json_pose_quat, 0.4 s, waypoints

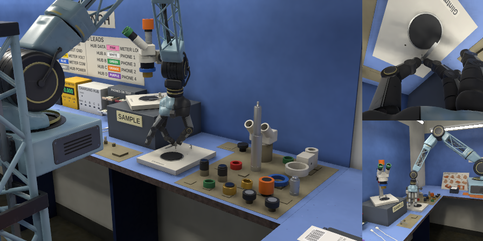R 703 54 68, 8 8 -99, -46 89 3, 4, tips 0 -15 175, 30 99 175, 0 12 177, -30 98 175. Base. Camera -526 -855 599, 78 56 -29, 58 -82 -2
{"arm": {"position": [0.703, 0.054, 0.068], "rotation": [0.046, -0.234, 0.971, 0.028], "gripper": 0.004, "thumb": [0.000, -0.015, 0.175], "index": [0.030, 0.099, 0.175], "middle": [0.000, 0.012, 0.177], "ring": [-0.030, 0.098, 0.175]}, "base": [0.000, 0.000, 0.000]}

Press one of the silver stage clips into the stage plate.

{"arm": {"position": [0.702, 0.053, 0.063], "rotation": [0.041, -0.235, 0.971, 0.016], "gripper": 0.000, "thumb": [0.000, 0.009, 0.162], "index": [0.030, 0.098, 0.175], "middle": [0.000, -0.025, 0.155]}}
